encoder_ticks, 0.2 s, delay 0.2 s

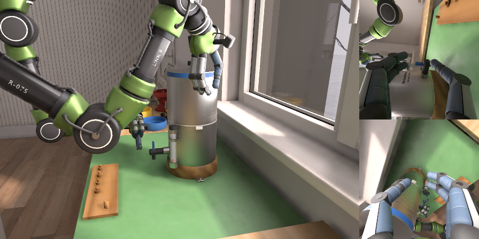R joints 3 46 106 30 -107 159, 662 -189 331, 16 7 -98, -77 -61 -17, 32, tips 0 -25 145, 12 25 146, -12 24 147. L joints 9 3 105 51 -107 -81, 477 60 105, 3 -100 -2, -1 2 -100, 46, tips 0 32 145, 12 -31 147, -12 -31 147. Torso joints 466. Base. Camera 450 -850 452, 18 94 -29, 98 -19 -1
2084,2569,3259,2390,833,3854,32,0,-25,145,12,25,146,-12,24,147,2148,2080,3238,2629,832,1126,46,0,32,145,12,-31,147,-12,-31,147,466,0,0,2048

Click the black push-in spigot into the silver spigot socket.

2084,2569,3259,2390,833,3853,32,0,-25,145,12,25,146,-12,24,147,2221,2091,3268,2653,751,1114,47,0,32,145,12,-31,146,-12,-31,147,466,0,0,2048
